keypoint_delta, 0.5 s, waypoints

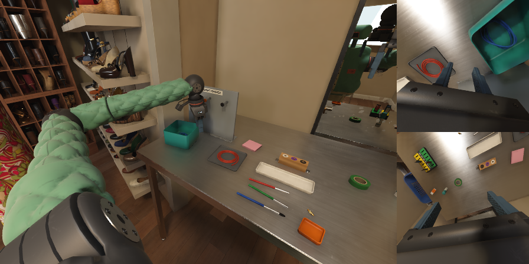R 571 102 493, 0 100 0, -67 0 74, 110. L 5 385 732, 12 99 7, -25 -4 97, 46. Camera 515, 0 49 87, 100 0 0

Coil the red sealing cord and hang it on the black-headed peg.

R500500500500500501500500501 L621529436495504494448500472
